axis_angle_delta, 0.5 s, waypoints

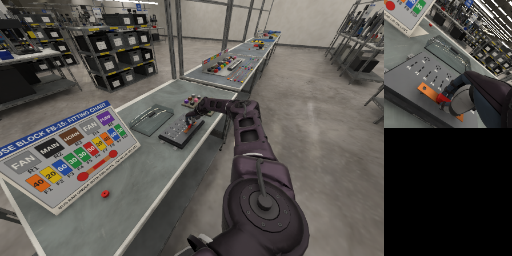R 522 -519 73, 1 6 -100, 100 9 1, 9, tips 12 26 105, 19 47 106, 4 49 105, -9 36 47, -18 35 42. Base. Head -49 41. Camera 107 -67 588, 50 -56 -66, -75 -66 0

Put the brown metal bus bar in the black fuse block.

position: 0.3 -0.3 -0.4; rotation: -0.25 0.03 0.97 2.6; gripper: 0.0; thumb: 0.4 1.8 -0.6; index: -0.2 -1.3 -0.5; middle: 0.1 -0.6 -0.2; ring: 0.0 0.0 0.0; little: 0.1 -0.1 0.1
base: 0.0 0.0 0.0
head: 0.7 0.0
